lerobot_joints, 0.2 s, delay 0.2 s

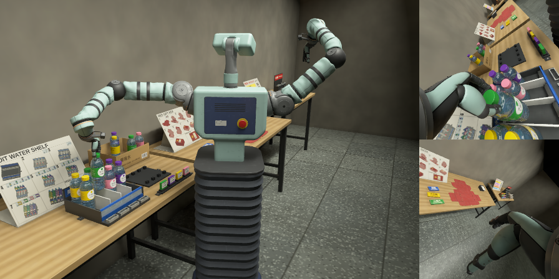R joints 7 130 23 86 152 -94 41, 380 -408 612, 0 0 -100, 100 0 0, 81, tips 13 -10 103, 18 89 104, 3 90 105. L joints 149 120 51 81 -40 -138 -116, -207 578 242, -1 1 -100, -99 -12 0, 21, tips 13 -21 105, 18 -56 105, 3 -54 105. Torso joints 374. Base. Camera -1565 -8 759, 95 6 -30, 7 -100 0
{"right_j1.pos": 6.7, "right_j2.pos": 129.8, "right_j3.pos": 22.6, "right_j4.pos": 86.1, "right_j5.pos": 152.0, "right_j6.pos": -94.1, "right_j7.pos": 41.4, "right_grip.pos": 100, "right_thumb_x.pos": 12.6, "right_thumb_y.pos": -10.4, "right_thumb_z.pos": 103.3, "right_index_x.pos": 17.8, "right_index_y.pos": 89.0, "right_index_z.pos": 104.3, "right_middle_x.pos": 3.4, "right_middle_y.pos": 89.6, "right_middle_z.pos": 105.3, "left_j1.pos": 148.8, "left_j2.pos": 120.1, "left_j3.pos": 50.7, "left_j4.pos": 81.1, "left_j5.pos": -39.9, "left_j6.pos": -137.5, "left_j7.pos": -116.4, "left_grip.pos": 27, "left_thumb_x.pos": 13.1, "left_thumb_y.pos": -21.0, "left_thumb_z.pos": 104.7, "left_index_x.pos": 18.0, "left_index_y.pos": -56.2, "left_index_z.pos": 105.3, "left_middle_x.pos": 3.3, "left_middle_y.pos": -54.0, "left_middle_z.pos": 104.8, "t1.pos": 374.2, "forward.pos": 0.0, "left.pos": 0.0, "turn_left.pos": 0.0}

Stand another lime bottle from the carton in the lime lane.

{"right_j1.pos": 6.7, "right_j2.pos": 129.8, "right_j3.pos": 22.6, "right_j4.pos": 86.0, "right_j5.pos": 152.0, "right_j6.pos": -94.1, "right_j7.pos": 41.3, "right_grip.pos": 100, "right_thumb_x.pos": 12.6, "right_thumb_y.pos": -10.3, "right_thumb_z.pos": 103.3, "right_index_x.pos": 17.8, "right_index_y.pos": 89.0, "right_index_z.pos": 104.3, "right_middle_x.pos": 3.4, "right_middle_y.pos": 89.6, "right_middle_z.pos": 105.3, "left_j1.pos": 151.3, "left_j2.pos": 120.0, "left_j3.pos": 50.0, "left_j4.pos": 82.1, "left_j5.pos": -42.1, "left_j6.pos": -133.1, "left_j7.pos": -118.8, "left_grip.pos": 8, "left_thumb_x.pos": 12.8, "left_thumb_y.pos": -27.5, "left_thumb_z.pos": 103.4, "left_index_x.pos": 17.0, "left_index_y.pos": -51.4, "left_index_z.pos": 104.3, "left_middle_x.pos": 3.5, "left_middle_y.pos": -53.0, "left_middle_z.pos": 104.6, "t1.pos": 374.3, "forward.pos": 0.1, "left.pos": 0.0, "turn_left.pos": 0.0}
